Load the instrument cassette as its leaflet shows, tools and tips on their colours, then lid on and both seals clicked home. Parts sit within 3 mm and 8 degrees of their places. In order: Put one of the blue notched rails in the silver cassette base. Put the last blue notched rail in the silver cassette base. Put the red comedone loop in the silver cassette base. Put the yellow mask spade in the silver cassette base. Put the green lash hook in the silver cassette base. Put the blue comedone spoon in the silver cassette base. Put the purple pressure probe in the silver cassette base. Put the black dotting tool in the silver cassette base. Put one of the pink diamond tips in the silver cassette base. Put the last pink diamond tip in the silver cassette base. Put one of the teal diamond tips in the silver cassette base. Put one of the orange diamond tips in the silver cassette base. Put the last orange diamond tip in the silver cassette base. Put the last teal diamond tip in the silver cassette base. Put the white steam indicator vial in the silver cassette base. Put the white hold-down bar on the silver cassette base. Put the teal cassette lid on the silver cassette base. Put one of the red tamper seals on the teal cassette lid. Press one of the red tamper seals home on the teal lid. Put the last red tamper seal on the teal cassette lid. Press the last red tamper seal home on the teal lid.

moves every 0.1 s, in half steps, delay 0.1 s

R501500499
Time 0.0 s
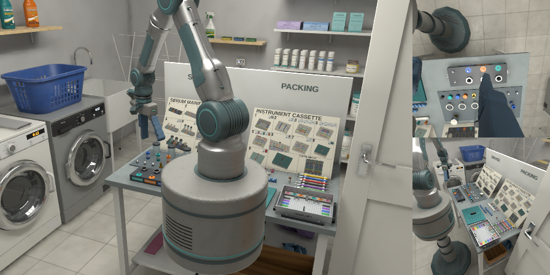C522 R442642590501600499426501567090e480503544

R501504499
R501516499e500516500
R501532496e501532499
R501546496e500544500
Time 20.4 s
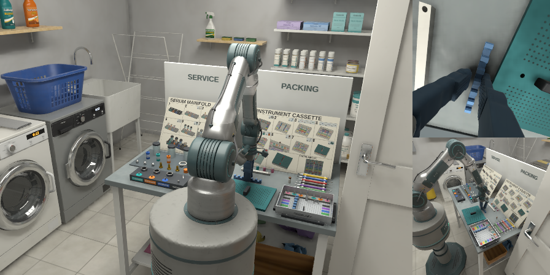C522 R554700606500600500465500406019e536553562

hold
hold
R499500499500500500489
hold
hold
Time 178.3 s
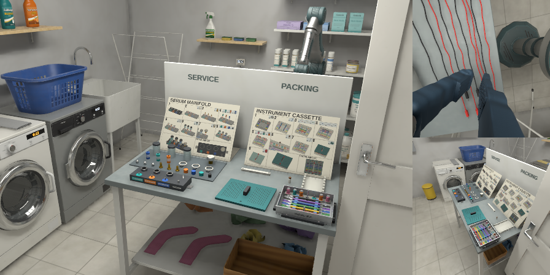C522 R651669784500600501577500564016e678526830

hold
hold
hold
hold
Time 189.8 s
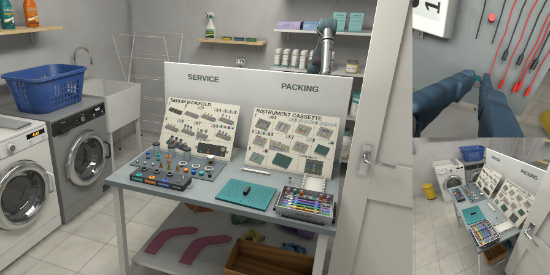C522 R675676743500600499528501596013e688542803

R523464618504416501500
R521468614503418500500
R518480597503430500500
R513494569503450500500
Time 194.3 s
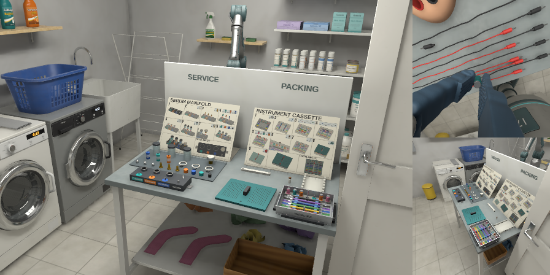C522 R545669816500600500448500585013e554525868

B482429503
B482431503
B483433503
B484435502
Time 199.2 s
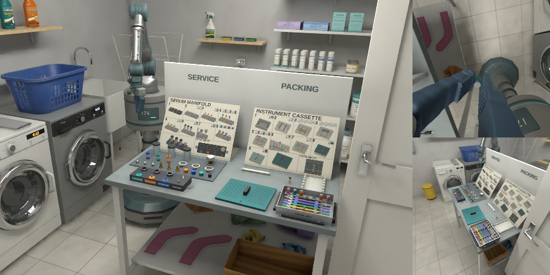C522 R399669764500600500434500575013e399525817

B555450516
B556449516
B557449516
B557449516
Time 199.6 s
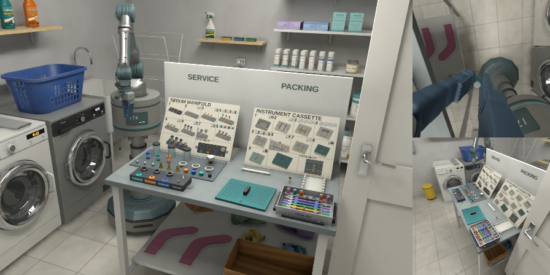C522 R387669737500600500430500572013e385525790

B557448517
B558448517
B558448517
B558448516
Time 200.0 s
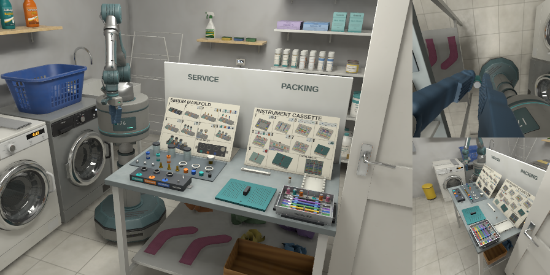C522 R376669709500600500427500568013e371525762

B557447516
B557448517
B557449517
B557449516
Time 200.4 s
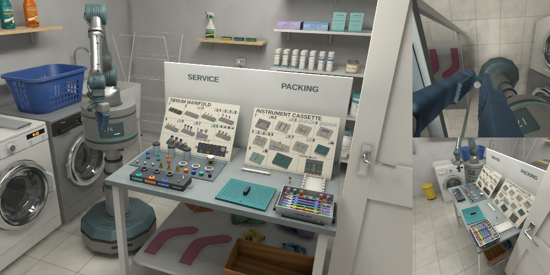C522 R365669680500600500424500565013e358525733

B556449516
B555450516
B554451515
B553452515
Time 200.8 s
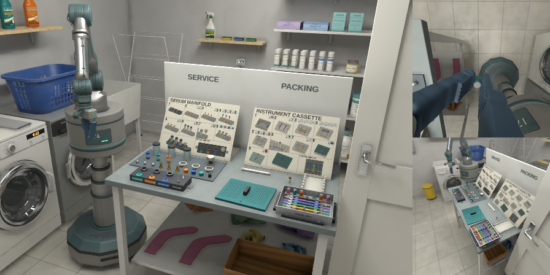C522 R357669652500600500421500561013e347525704

B551454515
B550455514
B549456514
B547457514
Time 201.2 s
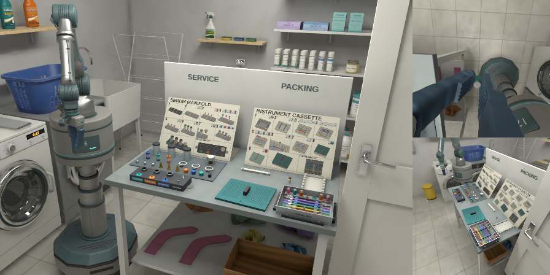C522 R351669625500600500418500557013e338525677

B545458513
B543460512
B542462512
B540464512
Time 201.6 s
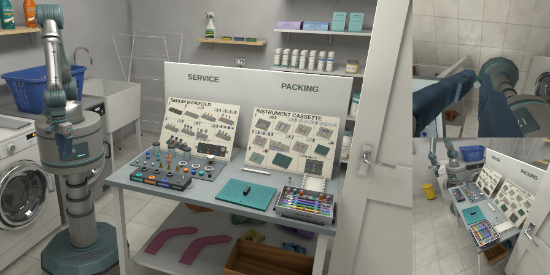C522 R346669601500600500416500554013e331525652

B538466511
B535468510
B533470509
B530472509
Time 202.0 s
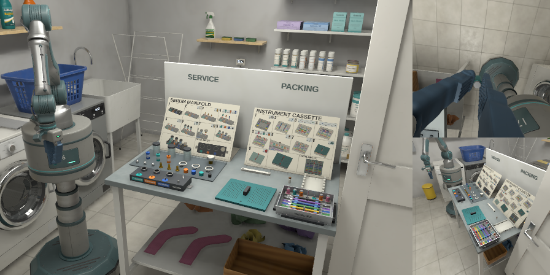C522 R343669581500600500414500551013e327525632

B528474508
B526476508
B523479507
B520481506
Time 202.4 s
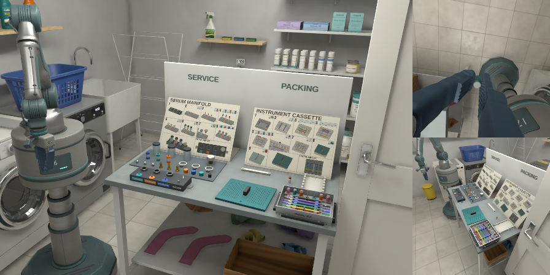C522 R340669566500600500413500549013e323525616

B518483505
B515486504
B512489503
B510491503
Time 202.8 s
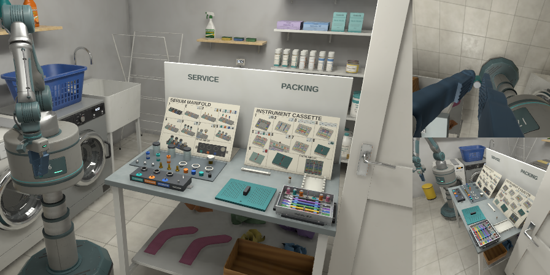C522 R339669557500600500412500548013e321525606

B507494502
B504496501
hold
hold
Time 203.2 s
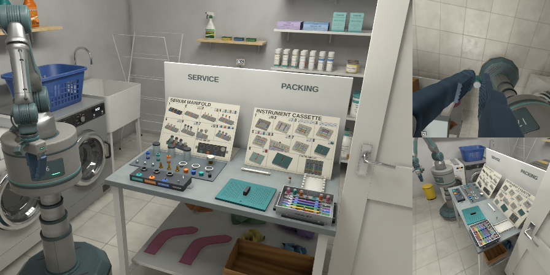C522 R339669553500600500412500547013e320525602

hold
hold
B503499503
B506497506
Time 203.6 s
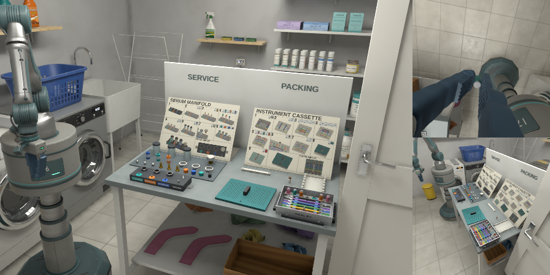C522 R339669553500600500412500547013e320525602

B510494510
B514492514
B519490518
B523489522
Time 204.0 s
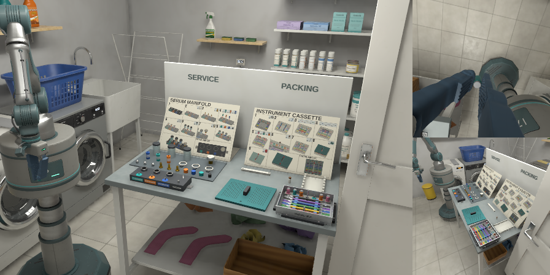C522 R342669548500600500410500544013e322525598

B526487526
B530485530
B534483533
B537481536
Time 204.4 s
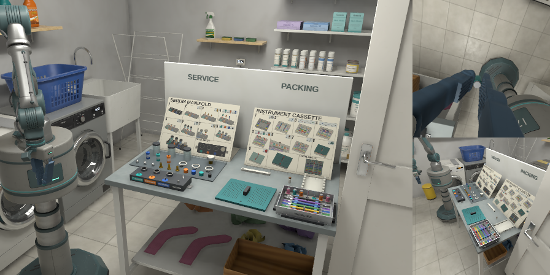C522 R351669539500600500407500537013e326525588

B540479540
B544478543
B548477546
B550476549
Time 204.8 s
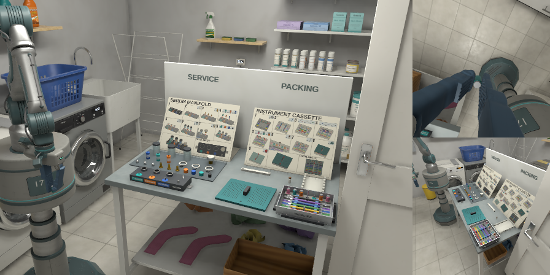C522 R366669526500600500403500525013e335525572

B553474552
B556473554
B558472556
B560472558
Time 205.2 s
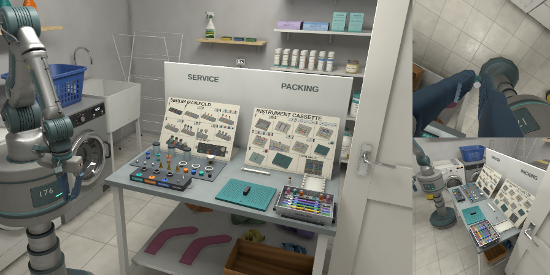C522 R387669512500600500400500510013e349525553

B562471561
B564470562
B566469564
B567468565
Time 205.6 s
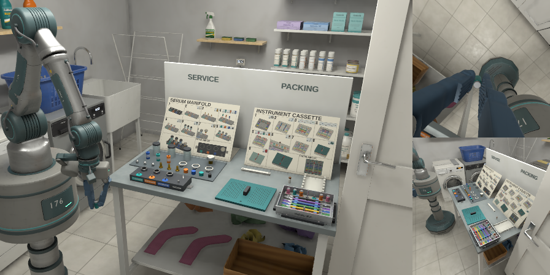C522 R413669501500600500400500492013e368525534

B568468566
B569468566
B569468567
B570467568
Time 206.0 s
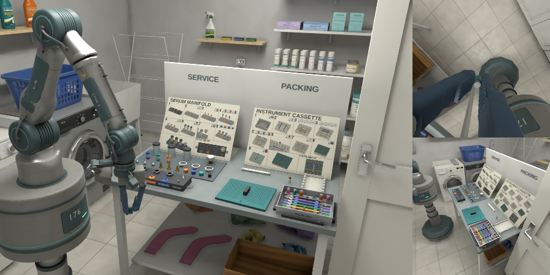C522 R444669494500600500404500472013e393525518

B570467568
B570468567
B569468567
B568468566
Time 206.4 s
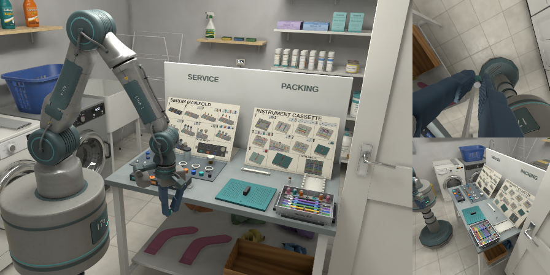C522 R477669493500600500411500454013e422525507

B567468565
B566469564
B565469563
B564470562
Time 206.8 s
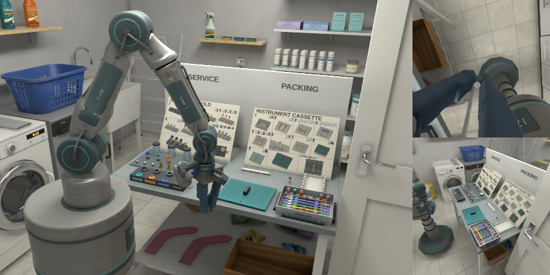C522 R507669498500600500422500437013e451525501

B562471560
B559472557
B556473555
B554474553
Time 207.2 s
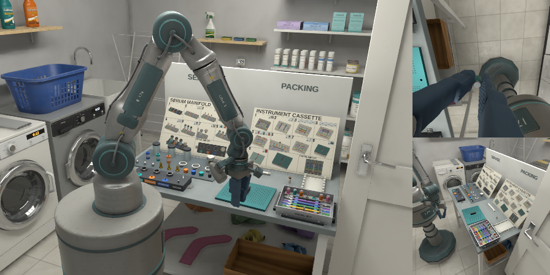C522 R533669508500600500434500425013e478525501

B552475550
B549476547
B546478545
B542479542
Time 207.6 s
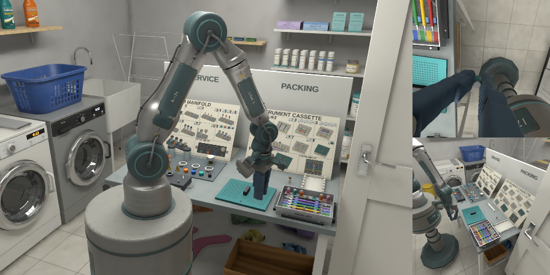C522 R554669520500600500446500416013e501525505

B539480538
B535482534
B532484531
B528486528
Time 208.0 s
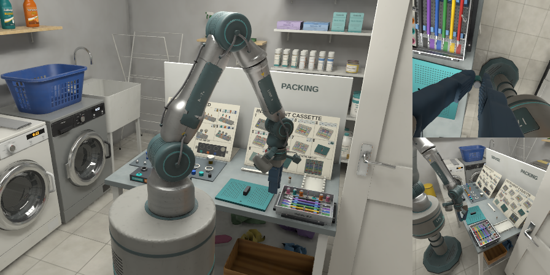C522 R568669531500600500456500410013e517525510

B524488524
B520490520
B516491516
B513493512
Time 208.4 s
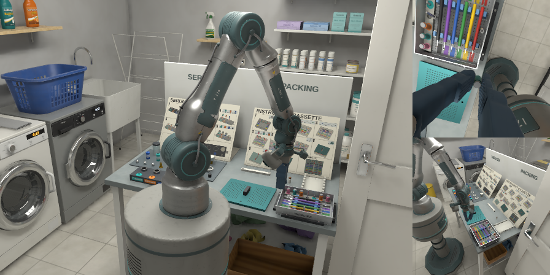C522 R576669538500600500462500408013e527525514

B509495508
B504498504
hold
hold
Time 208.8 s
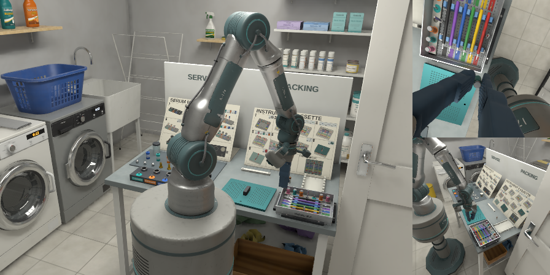C522 R578669540500600500464500407013e531525516

hold
R501500501
R518500510503500500500
R538502524506500497500
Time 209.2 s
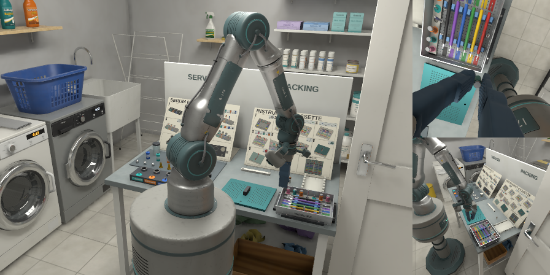C522 R579669541500600500464500407013e531525516

R569502540508500497500
R589500554513500495500
R602500560514500494500
R602502560514498494500
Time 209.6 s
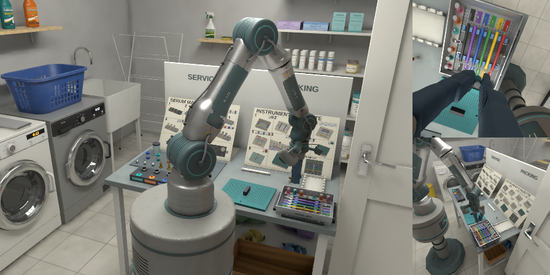C522 R595669550503600507464507407013e538530519

R599520560514498494500
R589540554514500494500
R564566539510500495500
R538580524507500495500
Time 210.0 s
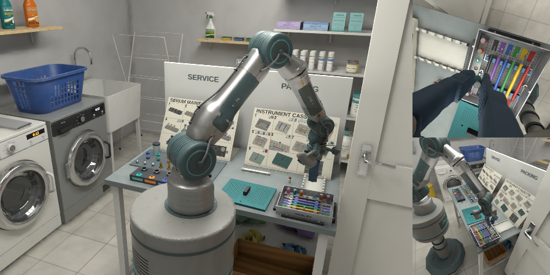C522 R615675562506599516465517408013e551539524

R518572510
R504552501
R499528499
hold
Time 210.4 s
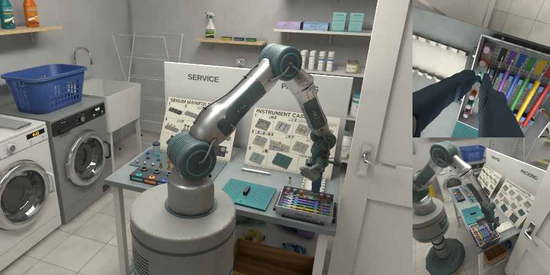C522 R618689564507598518465519408013e561550528

hold
hold
R497510500
R499518501
R499520501499500501500
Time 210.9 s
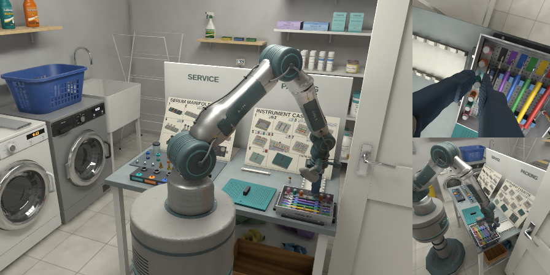C522 R618690564507598518465519408013e561551528

R499516501
R499512501
R499510499
R499506499
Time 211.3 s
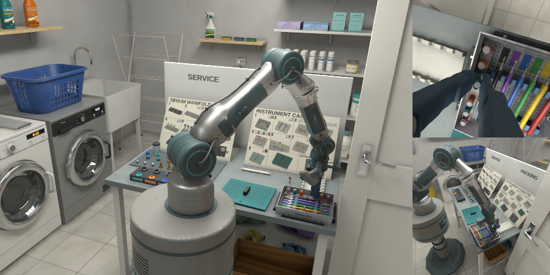C522 R619693565506598517465518408013e563553530

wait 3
R499500499500500500503
hold
R499492499
R497478497
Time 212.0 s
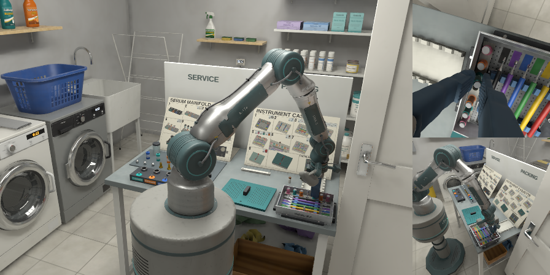C522 R619694564506598517465518408013e564554530

R496456502
R493432507499504499500
R484422526494514497500
R472424555490526496500
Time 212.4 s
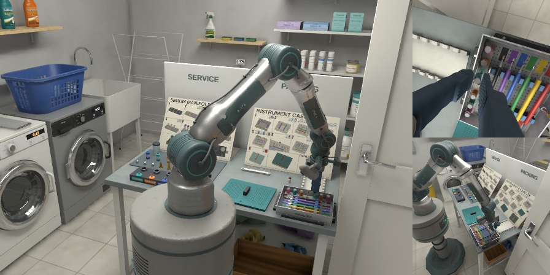C522 R618685565507598517464518409016e559548528

R460444583486538498500
R452470597481548497500
R448498602480552498500
R448520602480550501500
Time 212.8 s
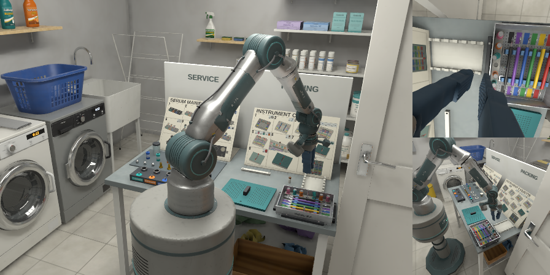C522 R611673580512599504442510419016e548543537

R456544584485544502500
R468570560489532501500
R480576534494518500500
R491564513499508501500
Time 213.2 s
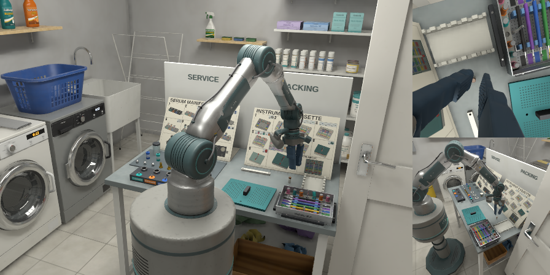C522 R603681599511599487419501441016e546555555

R497538503
R499516499
hold
hold
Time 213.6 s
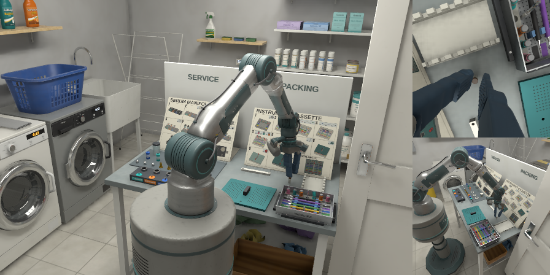C522 R601691601510598485417500444016e548561559

hold
hold
hold
R500500497
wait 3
R502478491500496500500
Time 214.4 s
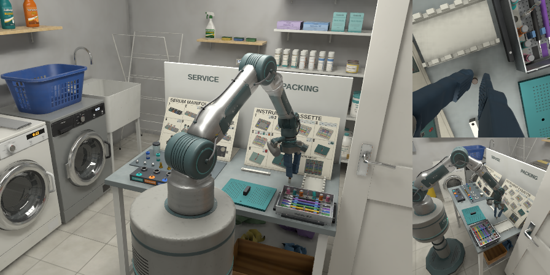C522 R602691600510599486417500444016e549561559

R507458480503490500500
R523452448507476501500
R538460416510462504500
R549476396513452506500
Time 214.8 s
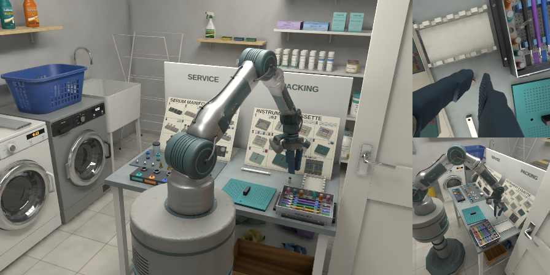C522 R604684596511599489423501436016e548555553

R548494390513448509500
R547510391512450508500
R543520402509454508500
R529530432506468505500
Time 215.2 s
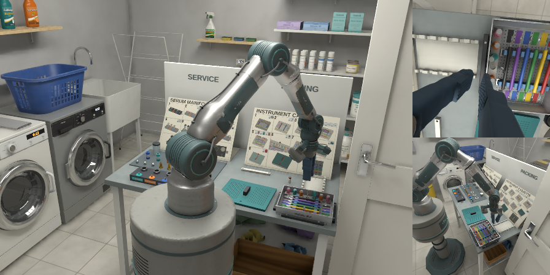C522 R614681573506600502450505414016e555548536

R515534465503482503500
R502522489
R498508496
hold
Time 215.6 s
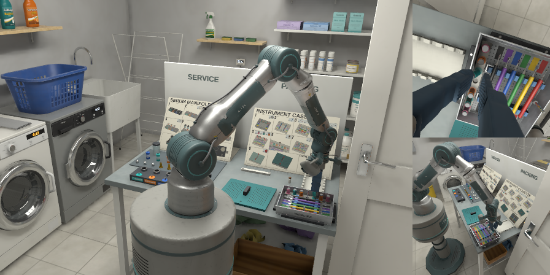C522 R618687564502600507464507407016e561551531

hold
hold
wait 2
R499500501
hold
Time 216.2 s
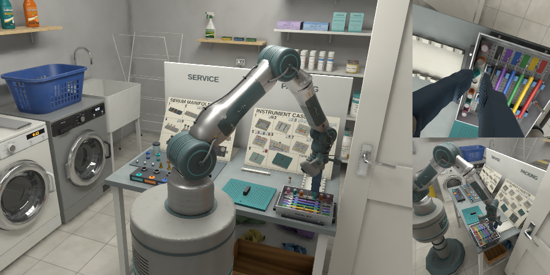C522 R618687564502600506464507407016e561551531

hold
hold
R497510500
R497520500
R497524500500498500500
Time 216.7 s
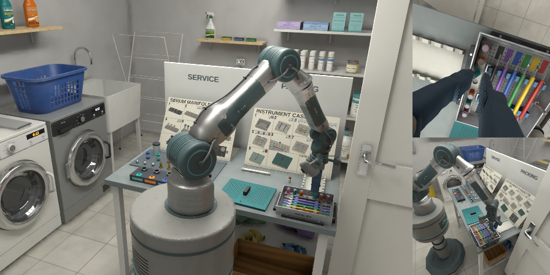C522 R618689564502600506464506407016e561552531

R497520500
R497516500
R497510500
R498502496
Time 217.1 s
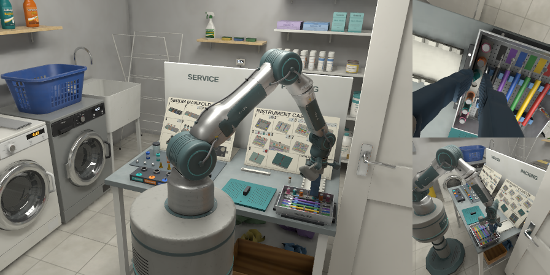C522 R618693564502600506465507407016e563554533

R497502492
R498502490
R498500490
R500500492499500501500
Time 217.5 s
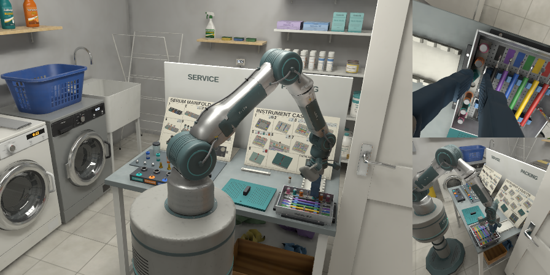C522 R618693563502600506465507407016e563554532

R500502492
hold
R497502497
hold
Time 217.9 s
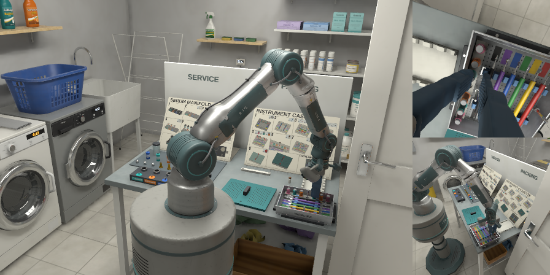C522 R618693561502600506465506407016e563554531

hold
R497476500500502500503
R495450506500504500500
R484424529498514496500
R475420558495526493500
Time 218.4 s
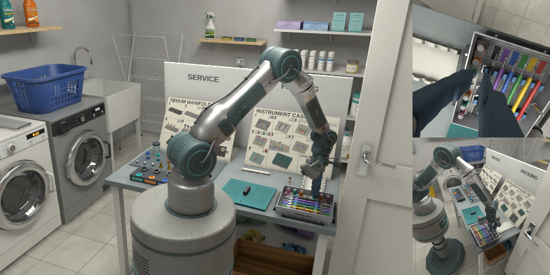C522 R618688562502600506464506407018e561551531

R463440585491538492500
R454472604488546492500
R449498613487550494500
R452514610487550494500
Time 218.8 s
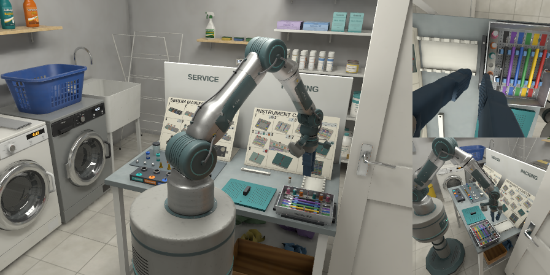C522 R611675579508600498441503419019e550545539

R458544591490544496500
R468568568493534496500
R482570538497518497500
R492554515500506500500
